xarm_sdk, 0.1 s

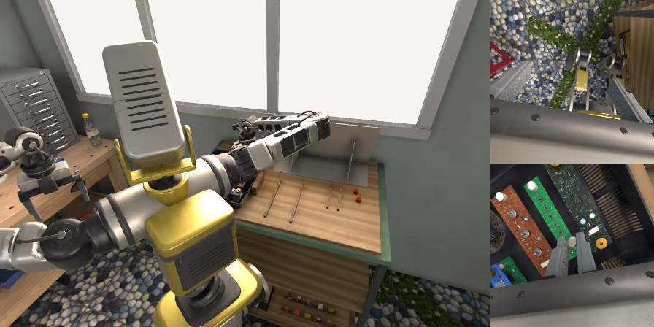R 371 -437 102, 34 8 -94, 24 -97 0, 13. L 290 230 278, 0 0 -100, 0 -100 0, 110. Base. Camera -480 136 768, 68 -48 -56, -60 -80 -5
right.set_servo_cartesian([370.8, -436.6, 101.9, 179.8, -20.3, 13.9])
right.set_gripper_position(100)
left.set_servo_cartesian([289.7, 229.8, 278.4, 180.0, -0.1, 0.1])
left.set_gripper_position(850)
base.move(0.0, 0.0, 0.0)

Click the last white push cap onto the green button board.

right.set_servo_cartesian([341.4, -435.5, 83.9, 180.1, -19.9, 16.8])
right.set_gripper_position(0)
left.set_servo_cartesian([289.8, 229.6, 278.3, 180.1, -0.3, 0.0])
